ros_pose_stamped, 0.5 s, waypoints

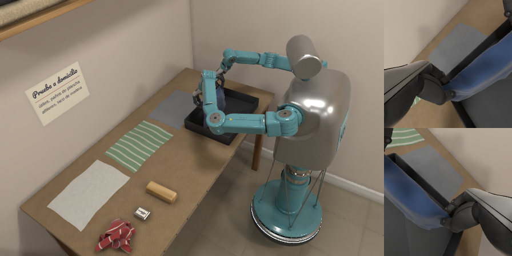R 579 -104 977, -28 0 -96, 96 0 -28, 0, tips 16 41 123, 21 56 125, 4 57 125. L 580 109 977, -28 0 -96, -96 0 28, 2, tips 16 -40 123, 21 -56 125, 4 -57 124. Base. Camera -125 1207 2006, 43 -60 -68, -84 -54 -6
right_pose: {position: {x: 0.5791, y: -0.1036, z: 0.9766}, orientation: {x: -0.700, y: -0.699, z: 0.102, w: 0.099}}
right_gripper: {position: 0.0003}
right_thumb: {thumb_x: 0.0157, thumb_y: 0.0411, thumb_z: 0.1234}
right_index: {index_x: 0.0213, index_y: 0.0563, index_z: 0.1247}
right_middle: {middle_x: 0.0043, middle_y: 0.0567, middle_z: 0.1248}
left_pose: {position: {x: 0.5801, y: 0.1088, z: 0.9771}, orientation: {x: 0.699, y: -0.701, z: -0.099, w: 0.101}}
left_gripper: {position: 0.0015}
left_thumb: {thumb_x: 0.0155, thumb_y: -0.0396, thumb_z: 0.1235}
left_index: {index_x: 0.0208, index_y: -0.0556, index_z: 0.1248}
left_middle: {middle_x: 0.0041, middle_y: -0.0567, middle_z: 0.1244}
base: {forward: 0.0000, left: 0.0000, turn_left: 0.000}

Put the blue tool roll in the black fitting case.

right_pose: {position: {x: 0.4987, y: -0.1037, z: 0.8904}, orientation: {x: -0.663, y: -0.662, z: 0.249, w: 0.246}}
right_gripper: {position: 0.0000}
right_thumb: {thumb_x: 0.0164, thumb_y: 0.0474, thumb_z: 0.1213}
right_index: {index_x: 0.0209, index_y: 0.0514, index_z: 0.1229}
right_middle: {middle_x: 0.0044, middle_y: 0.0554, middle_z: 0.1234}
left_pose: {position: {x: 0.4994, y: 0.1088, z: 0.8898}, orientation: {x: 0.661, y: -0.663, z: -0.247, w: 0.248}}
left_gripper: {position: 0.0000}
left_thumb: {thumb_x: 0.0157, thumb_y: -0.0460, thumb_z: 0.1214}
left_index: {index_x: 0.0211, index_y: -0.0512, index_z: 0.1235}
left_middle: {middle_x: 0.0042, middle_y: -0.0550, middle_z: 0.1237}
